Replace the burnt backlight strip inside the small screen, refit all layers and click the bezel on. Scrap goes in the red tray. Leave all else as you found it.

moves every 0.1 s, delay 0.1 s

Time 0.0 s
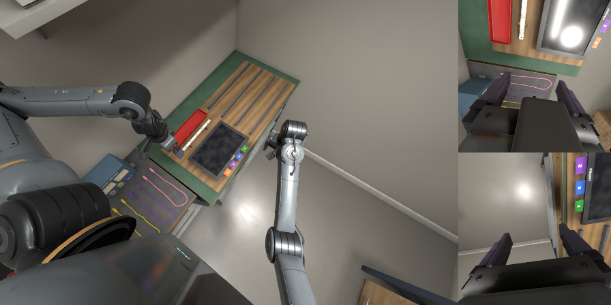C568 R554666313500600500419500558094e541633226 L440652314500600500581500442094e370565306

hold
B502495506
B508484521
B515470538
B519461550
B520459552
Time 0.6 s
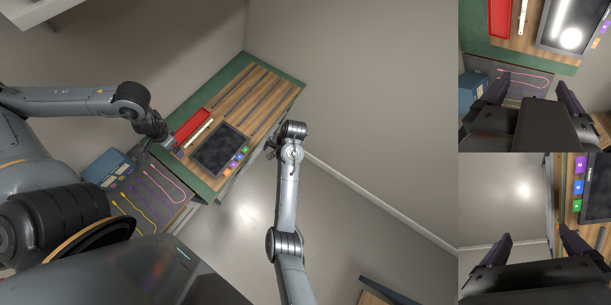C569 R554669313500600500418500558094e543636226 L440655312500600500582500442094e371568303

B518465545
B512477529
B504491512
B501499506
B502499511
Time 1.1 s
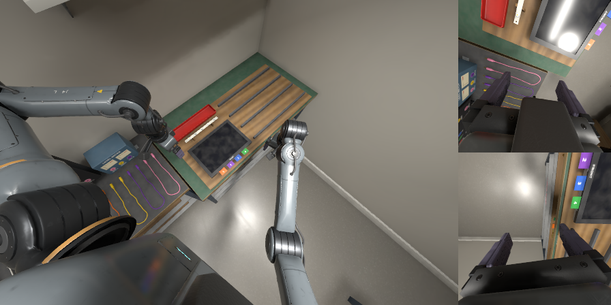C569 R555668315500600500418500557094e543636228 L441655314500600500582500443094e371568305

B505495520
B508491528
B510489536
B512487544
B514485550
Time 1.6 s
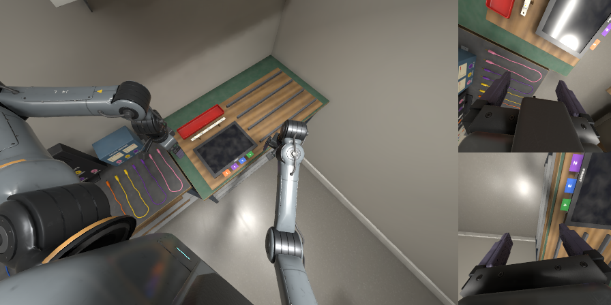C569 R553666310500600500418500557094e541633223 L438652309500600500582500443094e369565300

B516483556
B518482561
B519481567
B520480571
B521479575
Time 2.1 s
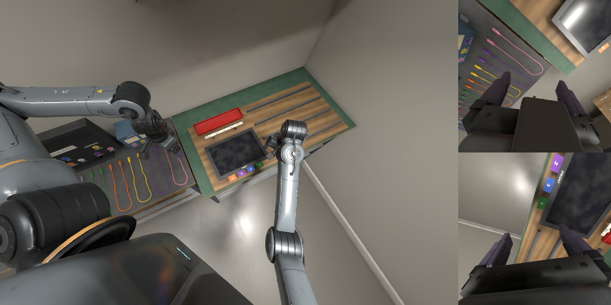C568 R552667317500600500417500556094e541635228 L438654314500600500583500444094e370567307

B522478577
B523477579
B523477581
B523477582
B523477581
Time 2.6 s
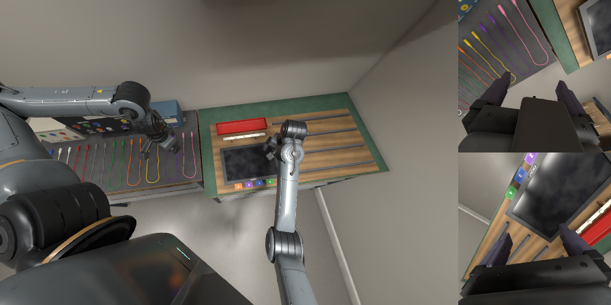C569 R548664311500600500417500555094e537631222 L433651308500600500583500445094e365564300

B523477580
B522478578
B522479576
B521479572
B519480568
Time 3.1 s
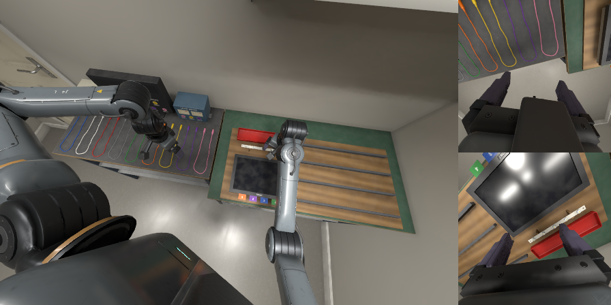C568 R552666314500600500417500556094e541634225 L437653311500600500583500444094e369566304

B518482564
B516483559
B515485552
B513487546
B511488539
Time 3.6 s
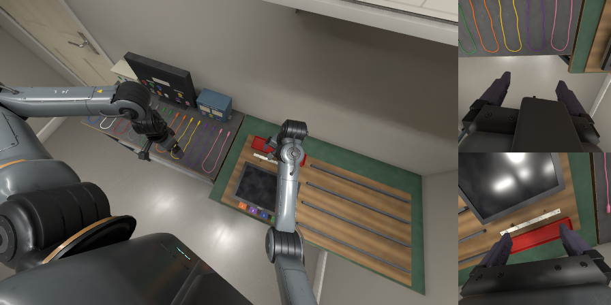C568 R556667316500600500418500557094e544634227 L441653314500600500582500443094e373566306

B508490532
B506493524
B504495517
B503497509
hold
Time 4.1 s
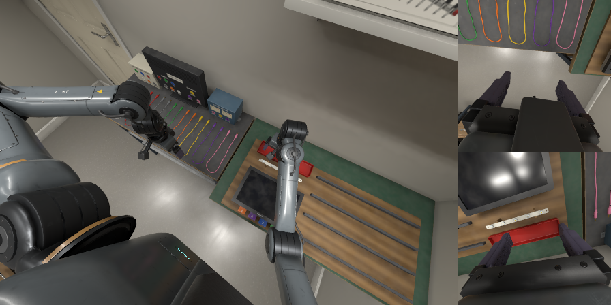C569 R554671312500600500418500558094e542638225 L440657312500600500582500442094e370570303

hold
hold
hold
hold
R501507498503498498460 L505508498497501498460
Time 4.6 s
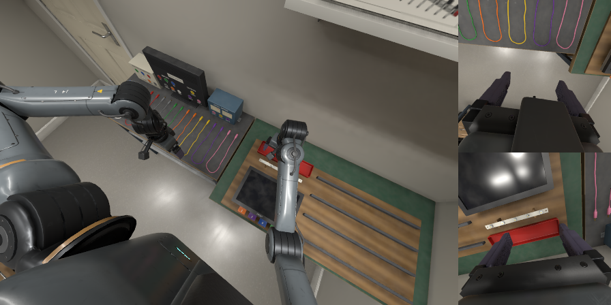C569 R552666312500600500418500557094e541634225 L438653311500600500582500443094e368566302

R503516495506496495460 L511517495494503495460
R505524492509494492460 L517525491491504492460
R506529491511493491500e504512481 L522531490489505491500e509505509
R504531488511490491500e510519460 L524534489488506490500
R502536483513486491460 L529540489486507487460
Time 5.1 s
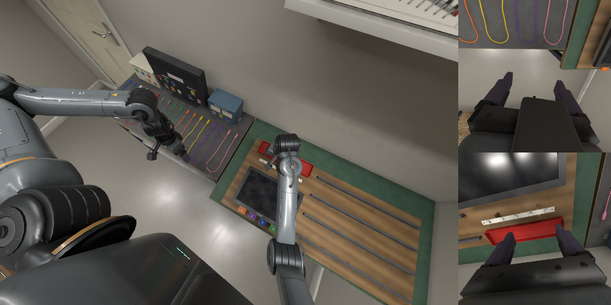C569 R554675310510599510414503551080e543639216 L444662308509599488578485440086e371566305

R498531473508484492469 L527539485486506488460
R494517478504483495500 L525534489487505488463
R491512479500482497500 L524532491487505488500
R489508476497481498500 L521530489487505487500
R489504475496481499500 L519524490488503486500
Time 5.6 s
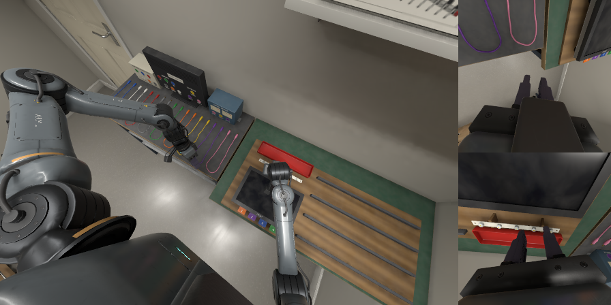C569 R552688297514595528402509520035e546647193 L460684301529586459563450440020e383573315

R488503476495482500500 L515516492489501486500
R487503477494482500500 L509508494489499486500
R488503476495482499500 L505503495489498485500
R489503476495482499500 L504500495490497485500
R488503475495482499500 L504499494490496485500
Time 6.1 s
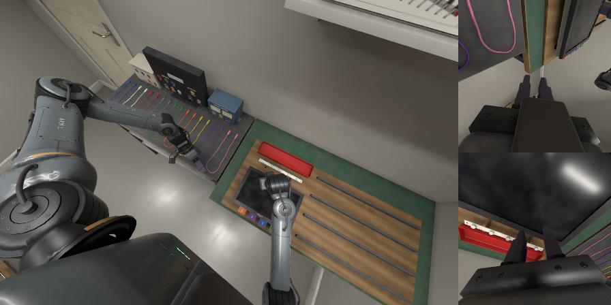C569 R546690284507597523402511483035e538650183 L466690297550564442545424454020e389582317

R488502476495482500500 L503498495490496485500
R488503476494482500500 L502497495490496485500
R489503476494482499500 L502497495490496485500
R489502476495482499500 L503497496490496485500
R489502475495482499500 L503497496490496485500
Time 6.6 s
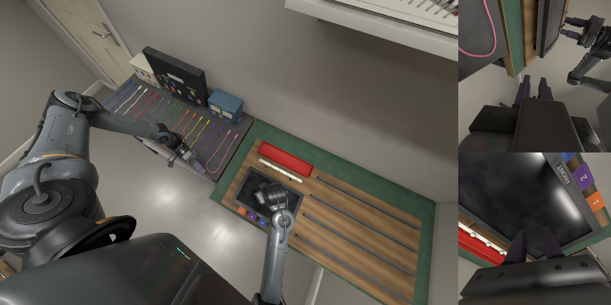C569 R539691270502599514414509450035e529650176 L468689294569535437522407472020e388590314

R489503475495482499500 L502497496490496485500
R488503476495482499500 L502497495490496485500
R488502476495482500500 L503497494491495485500
R490502477495483500500 L506497490491492487500
R491503478495484499500 L508498484492489489500
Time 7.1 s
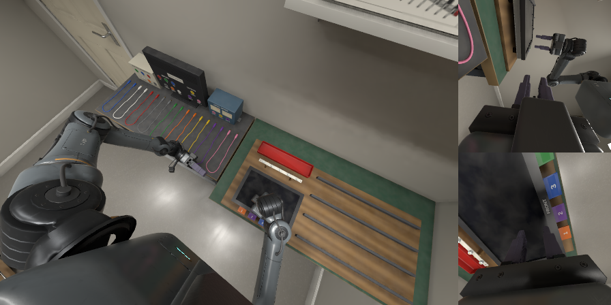C569 R534692258500600506434505425035e521649168 L469687292579505439498401489020e388604307

R492502482496487499500 L512498479493486491500
R495501487497491500500 L515497476495484494500
R497501494499495500500 L516497474496483496500e488515473
L515498473496482498500
L516498472496482498500
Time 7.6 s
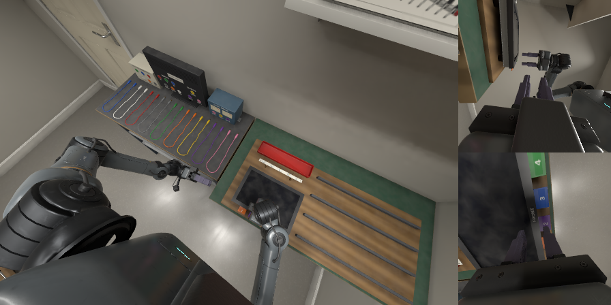C569 R530693250500600500452500412035e518648163 L476686281591487462485401497020e382616292

L516498473496482498500
L516498474496481498500
L516500475496481498500
L517504476497482500500
L518507477497482501500
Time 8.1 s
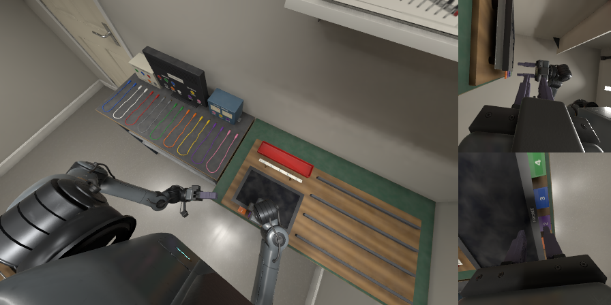C569 R530693250500600500452500412035e518648163 L485685266598482497482402499020e379626274

L519511480498482502500e514522462
L520515481498483504500
L522517483498483505500
L521518484498482505500
L521518484498482506500
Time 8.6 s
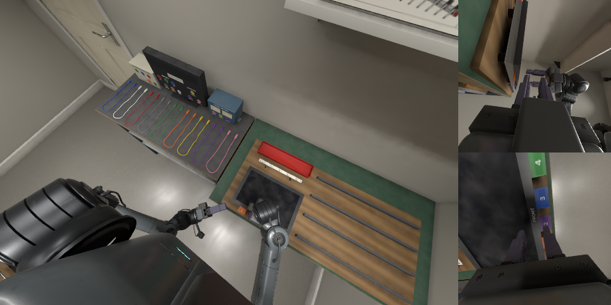C569 R530693250500600500452500412035e518648163 L496692256594487530487401498020e387638252

L520518484498483506500
L519517485498484505500
L517516486498485505500
L514513488498487504500
L510509492499491503500
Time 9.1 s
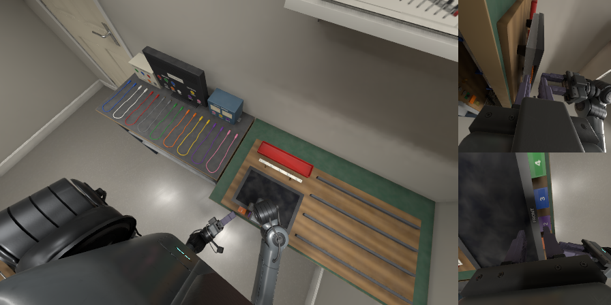C569 R530693249500600500452500412035e518648163 L507702246579498561498400499020e405644226

L505505496
hold
L499500501500500500500
hold
R500501499 L501499500
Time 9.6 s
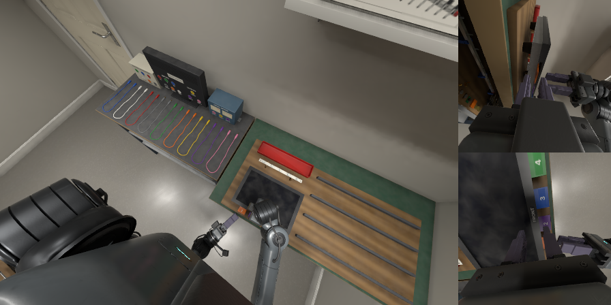C569 R530693250500600501452500412035e518648163 L509704245576500565500400500020e413644218

R500508499 L506498503
R500515498499500500500 L510496507499499500500
R500516498 L512496509
R500514499 L511498509500500500500
R500509500 L510500509
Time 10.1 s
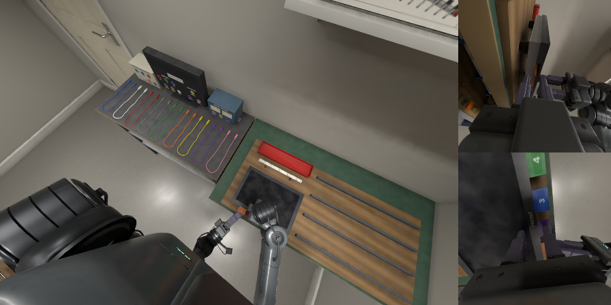C569 R530699249500600500452500412035e521649162 L513702248575500566500400501020e414644220

L510500508
L506500505e505503506
hold
hold
R500500500500500500465 L500500500500500500480
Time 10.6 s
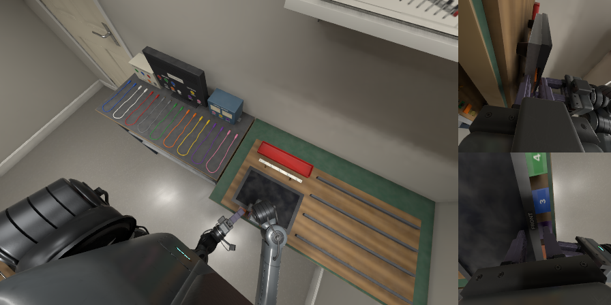C569 R530701249500600500452500412035e523649162 L517703251575500566500400500020e416646222

R500500500
L500500500
hold
hold
hold
hold
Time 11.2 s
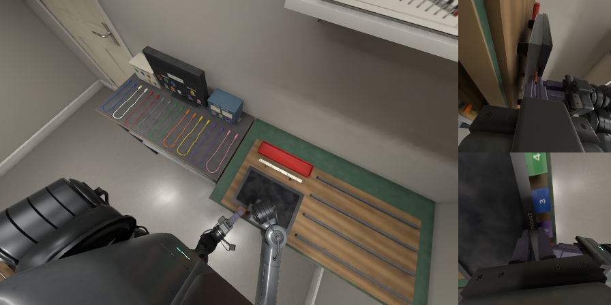C569 R530701249500600500452500412017e523649162 L517703251575500566500400500002e416646222

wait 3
L500500500
R500499500 L500502500
R500498500
R500497500 L500503500
R500495500
R500493500
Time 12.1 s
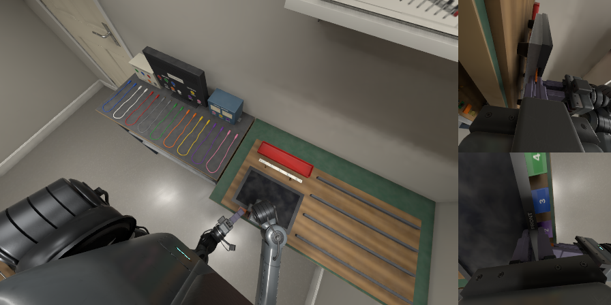C569 R530701249500600500451500413017e523649162 L517703251575500566500400500002e417646222

R500491500
R500495500
R501495500
R500494500
R500493500 L500502500
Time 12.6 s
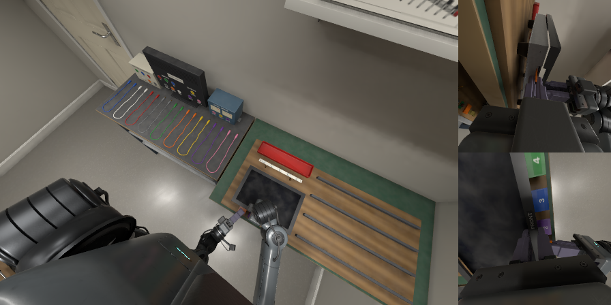C569 R530698249500600499452499412017e520648162 L517703251575500566500400500002e417646222

R500493500 L500501500
R501492500e492499503 L500500500
R501491500
L500499500
hold
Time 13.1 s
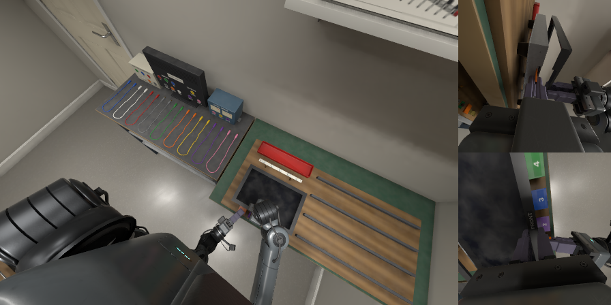C569 R530693249500600500452500412017e517648163 L517703251575500566500400500002e416646222

R500500500
hold
R501499500 L500500500500500500518
R509496500
R519493500
R532495500
R543498500
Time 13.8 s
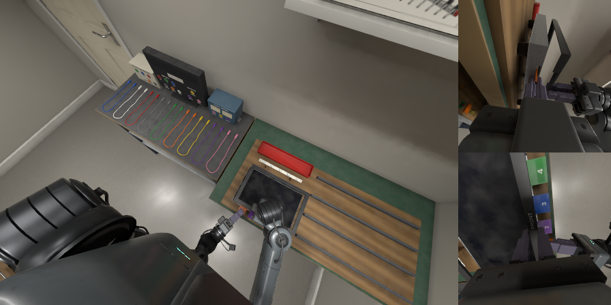C569 R534692249500600499452499412017e515648165 L517703251575500566500400500003e416646222

R550499499
R552500499
R553500499
R553500499 L499500499
R554500499 L492500493
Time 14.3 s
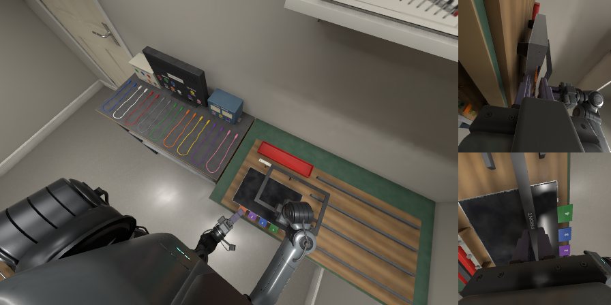C569 R560692248499600499452499412017e515649175 L516703251575500566500400500020e416646222

R554500499 L482499488499500501480
R552499499 L473496494497502505500
R552499499 L468493503495504510500
R552500501 L472492513493505514500
R553500500 L480493517491506515500
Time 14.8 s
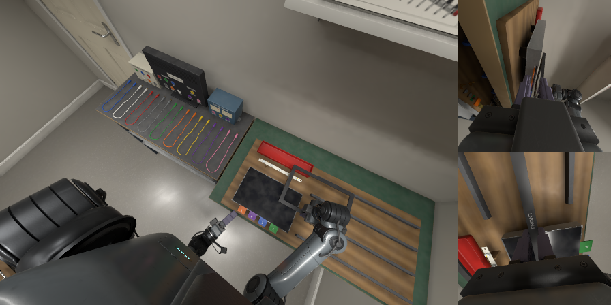C569 R590692248499600499452499412016e528649188 L506701249577509564508400505020e402642226

R554499499 L488494520491506515500e466487540
R553499499 L491494521491506515500
R553499499 L493495522491506514500
R552501498 L493496521491506514500
R547509498 L494496522491506515500
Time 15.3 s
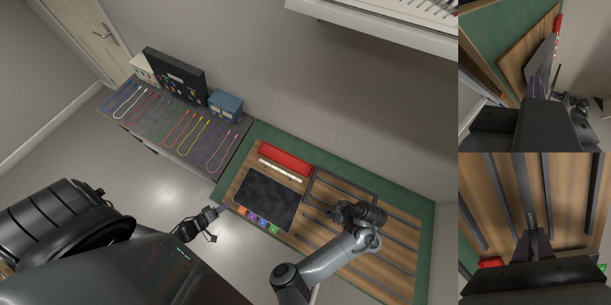C569 R619692248499600499452499412016e549646196 L498698259576542550537409519000e383635246

R538517499 L495496523491507515500
R521523500 L500496527491507515500
R506525501 L505495531491506515500
R500520500 L510493535491506514500
R499513500500500500511 L512492536492505514500e515489551
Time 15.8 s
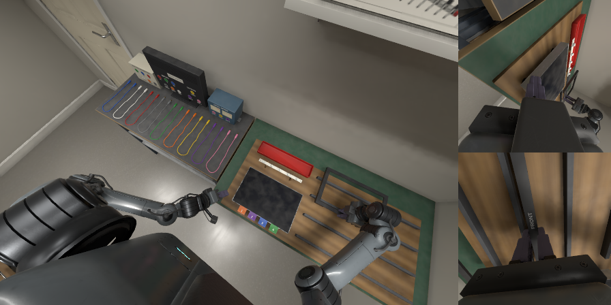C569 R635700248500600499452499412016e565642195 L497695271567567533561426527000e378628266

R500506501 L511492531494503512500e517492543
R500502501 L508494523496502508500
L503498510497501505500
hold
L500500500
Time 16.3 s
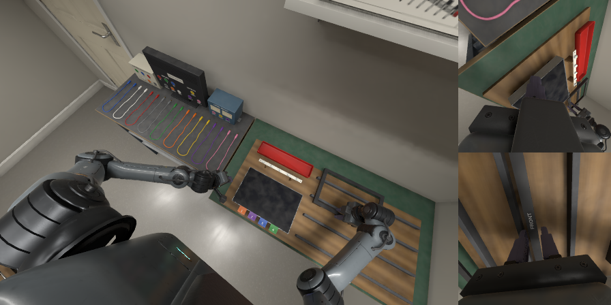C569 R635705248500600499452499413027e566641194 L501692287552582521577443530000e385625283

hold
hold
hold
hold
R498490499500500499490
R494481497501500497500
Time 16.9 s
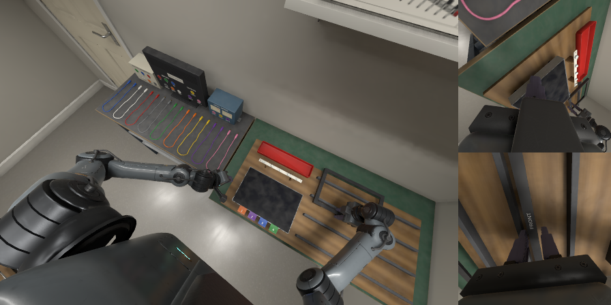C569 R635705248500600499452499412027e566642194 L501691287552583521577444530000e385625284

R483482489503499492500
R471488480505499488500
R462493475506499485500
R460494476507499484500
R459492477508498485500 L501500500
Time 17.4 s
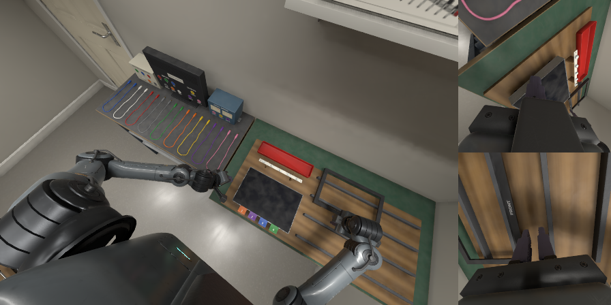C569 R622697239520598508454516413017e548649180 L501692287552583520577444530000e385625284

R458491480509498486500
R460492485510498489500
R462493489511497492500e519463423
R463492492512497493500e527458437
R462493493512497493500e531459452
